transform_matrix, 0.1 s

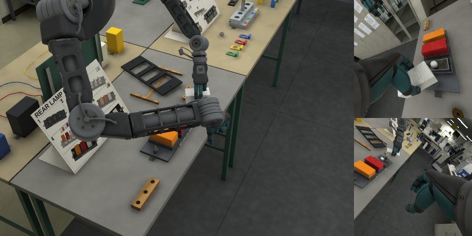R 503 -211 290, 0 0 -100, 26 97 0, 44, tips 15 17 124, 24 75 125, 6 77 125, -10 40 66. L 375 220 119, 1 0 -100, -27 96 0, 50, tips 15 -14 124, 24 -79 125, 6 -79 125, -10 -43 56. Base. Camera 587 -1222 1280, -15 73 -67, 98 20 0
right matrix: -0.966 0.258 -0.003 0.503 0.258 0.966 0.002 -0.211 0.004 0.001 -1.000 0.290; gripper: 0.044; thumb: 0.015 0.017 0.124; index: 0.024 0.075 0.125; middle: 0.006 0.077 0.125; ring: -0.010 0.040 0.066
left matrix: -0.963 -0.271 0.010 0.375 -0.271 0.963 0.003 0.220 -0.010 0.000 -1.000 0.119; gripper: 0.050; thumb: 0.015 -0.014 0.124; index: 0.024 -0.079 0.125; middle: 0.006 -0.079 0.125; ring: -0.010 -0.043 0.056
base: 0.000 0.000 0.000

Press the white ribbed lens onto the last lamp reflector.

right matrix: -0.966 0.258 -0.003 0.503 0.258 0.966 0.002 -0.211 0.003 0.001 -1.000 0.291; thumb: 0.015 0.016 0.124
left matrix: -1.000 -0.021 0.002 0.345 -0.021 1.000 -0.009 0.187 -0.002 -0.009 -1.000 0.131; gripper: 0.035; thumb: 0.018 -0.052 0.113; index: 0.022 -0.058 0.121; middle: 0.005 -0.060 0.119; ring: -0.010 -0.042 0.057
